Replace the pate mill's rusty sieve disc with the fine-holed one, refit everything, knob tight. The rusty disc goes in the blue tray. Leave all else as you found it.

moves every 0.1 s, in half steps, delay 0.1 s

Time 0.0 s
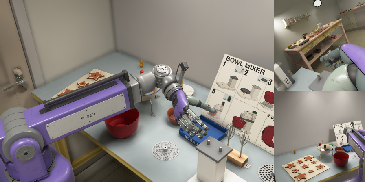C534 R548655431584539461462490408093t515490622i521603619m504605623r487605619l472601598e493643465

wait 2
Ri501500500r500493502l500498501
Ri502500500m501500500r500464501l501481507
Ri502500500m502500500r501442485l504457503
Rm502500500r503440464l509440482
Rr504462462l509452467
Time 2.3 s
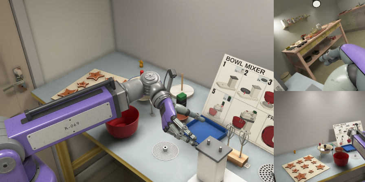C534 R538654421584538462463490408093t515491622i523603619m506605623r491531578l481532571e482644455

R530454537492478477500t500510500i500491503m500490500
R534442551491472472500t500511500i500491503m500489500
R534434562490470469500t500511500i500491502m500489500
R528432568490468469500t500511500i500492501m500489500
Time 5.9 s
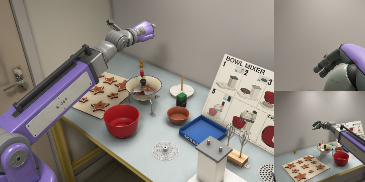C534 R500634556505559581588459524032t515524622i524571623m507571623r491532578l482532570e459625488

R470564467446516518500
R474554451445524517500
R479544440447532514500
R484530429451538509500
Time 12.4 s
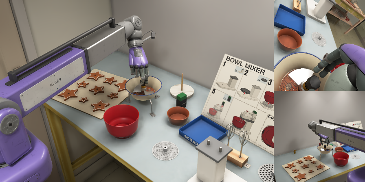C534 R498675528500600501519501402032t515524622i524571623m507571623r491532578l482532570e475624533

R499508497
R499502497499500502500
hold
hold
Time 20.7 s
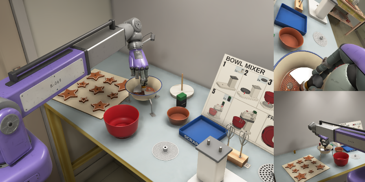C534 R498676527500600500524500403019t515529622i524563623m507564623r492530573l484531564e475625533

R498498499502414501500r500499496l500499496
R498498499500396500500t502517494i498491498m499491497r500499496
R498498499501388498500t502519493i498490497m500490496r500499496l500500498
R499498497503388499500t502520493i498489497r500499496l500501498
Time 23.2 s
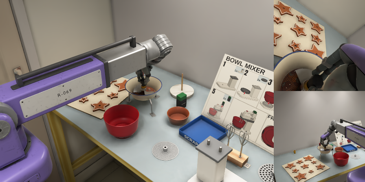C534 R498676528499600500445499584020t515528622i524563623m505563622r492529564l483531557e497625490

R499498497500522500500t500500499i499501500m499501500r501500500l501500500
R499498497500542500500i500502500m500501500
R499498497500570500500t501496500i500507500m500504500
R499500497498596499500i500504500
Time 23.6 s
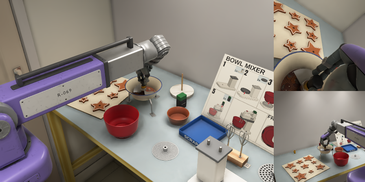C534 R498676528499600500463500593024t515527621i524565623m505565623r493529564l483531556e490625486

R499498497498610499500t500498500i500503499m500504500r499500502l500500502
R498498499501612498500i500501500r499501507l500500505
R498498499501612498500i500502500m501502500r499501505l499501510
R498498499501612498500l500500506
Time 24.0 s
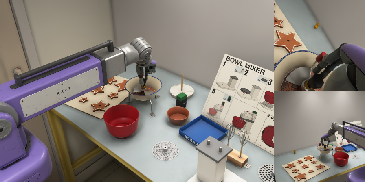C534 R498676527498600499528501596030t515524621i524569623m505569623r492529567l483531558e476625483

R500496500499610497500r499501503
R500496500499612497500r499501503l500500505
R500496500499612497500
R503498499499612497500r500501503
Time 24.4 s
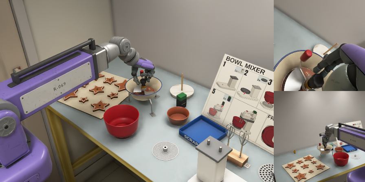C534 R498676527498600501592501540032t515524621i524571623m506571623r491531573l482531566e458625495

R503498499497612498500r500501503l501501502
R501498498497614498500r500500502l501501502
R501498498498612499500r500500502
R501498498497612501500l500501502
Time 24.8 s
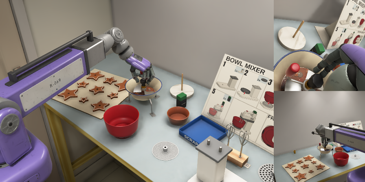C534 R498676527499600501596501472032t515524621i524571623m506571623r491532577l482531569e457625509

R501498498497612501500
R500498500496608503500
R501498498496592503500
R502496497497570501500
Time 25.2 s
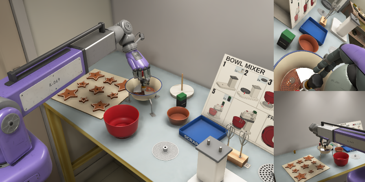C534 R498676528500600501542501409032t515524621i524571623m506571623r491532578l482532570e471625530

R499496497499540502500
R499498497
R501498498499502502500
hold
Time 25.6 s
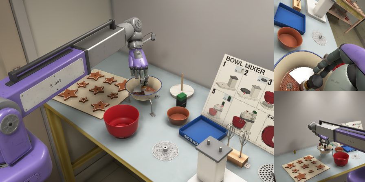C534 R498676528500600501519501402032t515524621i524571623m506571623r491532578l482532570e475625533

hold
Rt500502500i500496500m500497500
Rt500504500i500494500m500495500
Ri500494500
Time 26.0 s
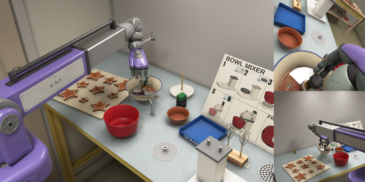C534 R498676528500600500519500402031t515524621i524570623m506570623r491532578l482532570e476625533

Rt500503500i500494499m500495500
Rt500503500m500495500
Rt500503501i499499500m500501500
R499498497t500502500i499499500m500498499
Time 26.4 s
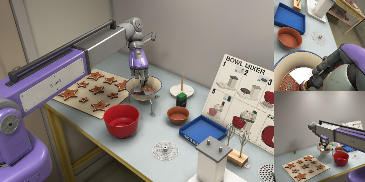C534 R498676527499600500519500402022t515528622i524564623m506565623r491532578l482532570e476625533

Rt501509497i499494499m500494498r500499497l501500498
Rt501517493i498489497m499489496r500499496l502499496
Rt502519493i498488497m499489496r500499496
R499498497500490500500t502520493i498488497m499489496r500499496l502499496
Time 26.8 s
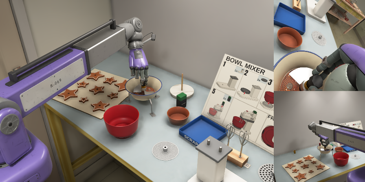C534 R498676527499600500519500402019t515530621i524563623m506564623r492531575l483531567e476625533

R499498497500472500500m500489496r500499496l502499496
R499498497500444500500t501519493r500499496l501499496
R499498497503414499500r500499496l501499496
R499500497503396499500m500490496r500499496l501500497
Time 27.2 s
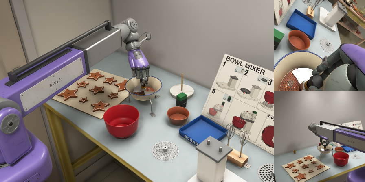C534 R498676527499600500545500411018t516530621i524563623m506563623r492530572l483530562e471625530

R499498497501388498500r500499496l501500497
R498498499501388498500r500499496
R498500499503388499500
R499500497503388499500r500500496l500501499
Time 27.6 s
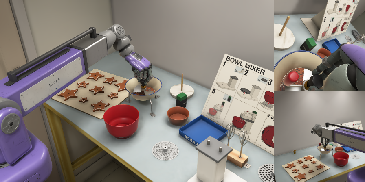C534 R498676528499600500594501467018t515530621i524563623m506563623r492528568l484530559e459625514

R499500497503386499500
R499500497503388499500
R497500496503386499500
R499500497502388501500r500500497l500501500
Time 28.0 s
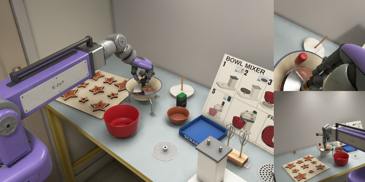C534 R498676527500600499584501554018t515530621i524563623m506564623r492529566l483531557e461625490

R499500497502390501500
R499500497503388502500
R499500497503388502500
R499498497503386502500
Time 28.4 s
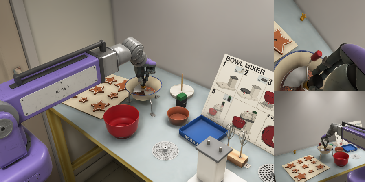C534 R498676527500600499532501595018t515530621i524563623m506564623r492528564l483531556e472625484

R498498499501386503500
R500498500501398503500
R500498500501418503500
R499498497501446503500
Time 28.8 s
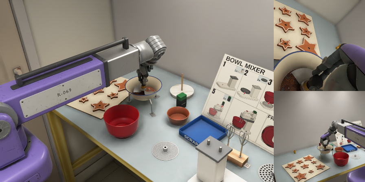C534 R498676528500600500454500589018t515530621i524563623m506563623r492528564l483532556e494625489

R499498497501474503500
hold
R498498499500500500500
hold
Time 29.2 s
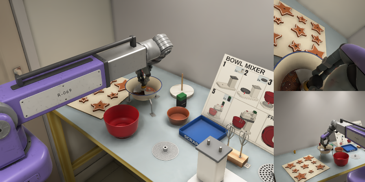C534 R498676527499600501444499583018t515530621i524563623m506563623r492528564l483532556e497625490

Rt501515495i499492498m500493497
R499498497500502500500t500505498i500497499m500498499r500500499
Rt500499500i500501500m500501500r500499500
R499498497500502500500r499500500
R501498498500506500500i500501500m500501500r500501500
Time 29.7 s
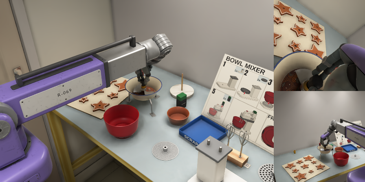C534 R498676527500600500445500583020t515528621i524563623m506564623r492528564l483532557e497625490

R501500498500522500500t500499500i500501500m500501500r500501500
R499500497500542500500t500498500i500504500m500503500
R498498499500572500500t500495500i499506500m500505500r500500503l500499504
R498498499500596500500t500496500r499501507l500499506
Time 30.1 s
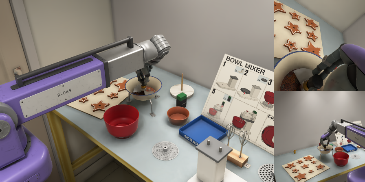C534 R498676528499600500458500591024t515527622i524566623m506566623r492529565l483532557e494625488

R499498497500610500500t500499500i500503500m500503500r499501505l500500506
R499498497501612498500r499500503l500501508
R499498497499612497500r500501503
R498496499499612497500r500501503l500501504
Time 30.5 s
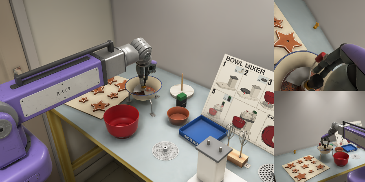C534 R498676527499600500538501593032t515524622i524571623m506571623r492530572l482531565e471625483

R498496499499610497500r500501503
R500496500499610497500r500501503l500501502
R500498500499612497500r500501503l500501502
R500498500499612497500l500501502
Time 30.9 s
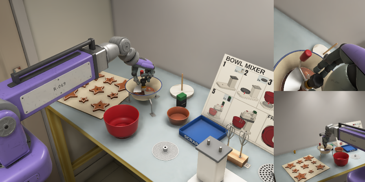C534 R498676527498600500587502549031t515524622i524571623m506571623r492531576l482532567e460625491

R501498498498614499500l500500503
R503498499498612499500
R503498499497614501500l500500501
R500498500497614501500
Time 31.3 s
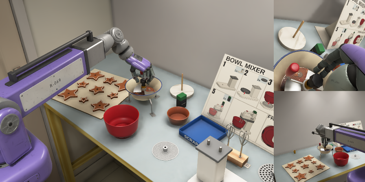C534 R498676527499600502596501473031t515524622i524571623m506571623r492532578l482532570e457625509

R501498498497612501500
R501498498497608501500
R501496498496592503500
R501496498496570503500
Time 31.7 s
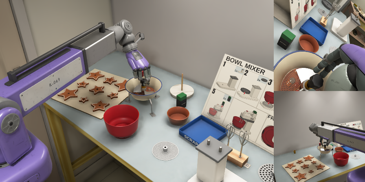C534 R498676527500600502550501413031t515524622i524571623m506571623r492532578l482532570e468625527

R499498497496540503500
R499498497499516502500
hold
hold
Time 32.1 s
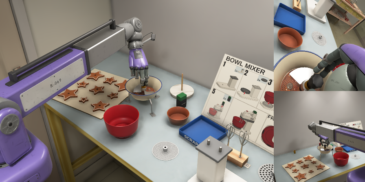C534 R498676528500600500519500402031t515524622i524571623m506571623r492532578l482532570e475625533

hold
Rt500503500i500497500m500496500
Rt500504500i500495500m500495500
Rt500504500m500495500
Rt500504500i500495500m500495500
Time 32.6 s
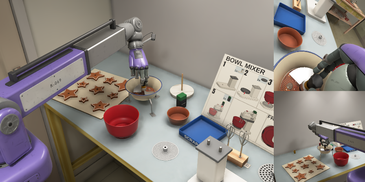C534 R498676528500600500519500402026t515527622i524568623m506568623r492532578l482532570e476625533

Rt500503500i500495500m500495500
Rt500499500i500495499m500500499
Rt501507498m500496498r500499499
Rt502515495i499494498m500492496r500499496l501499497
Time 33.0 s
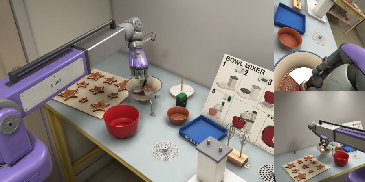C534 R498676527500600500519500402021t515528622i524564623m506565623r492532578l482532570e476625533

Rm500492497l502499496
Ri498493499r500499496
R499498497500490500500t501513496r500499496l502500496
R499498497500472500500r500499496l501499496
